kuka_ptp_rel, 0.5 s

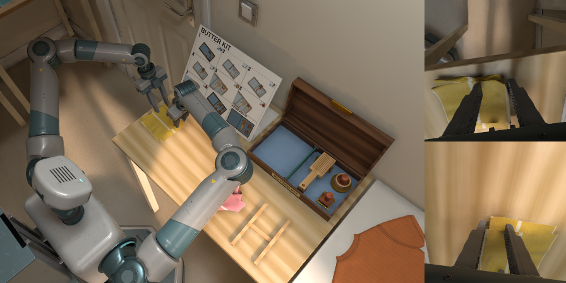R joints 107 4 -97 84 -70 72 -13, 586 154 27, 0 26 -97, -100 -1 0, 33. L joints 125 50 -123 103 -59 70 -48, 586 271 27, 0 -26 -96, 100 1 0, 46. Torso joints 453. Base. Camera 98 -557 1259, 36 38 -85, 71 -71 -2

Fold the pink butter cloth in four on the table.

R: PTP_REL {A1 1.32, A2 0.26, A3 1.37, A4 -0.75, A5 1.53, A6 2.01, A7 -1.55}
L: PTP_REL {A1 1.44, A2 -0.10, A3 1.15, A4 -0.68, A5 1.40, A6 1.96, A7 0.08}
L: GRIP(46.6)
